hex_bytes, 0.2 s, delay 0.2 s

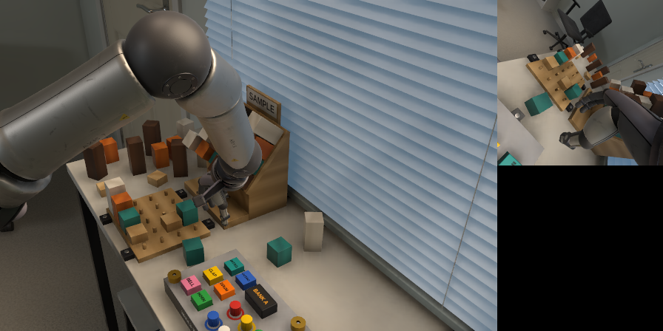R -65 561 760, 8 99 7, -55 -1 84, 49, tips 13 8 105, 20 70 105, 5 70 106, -8 34 55. Base. Camera 1390, 0 51 86, 100 0 0

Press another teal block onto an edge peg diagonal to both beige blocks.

6846C288C7FD8567EA64D800800800800800800800800800800800800800800800
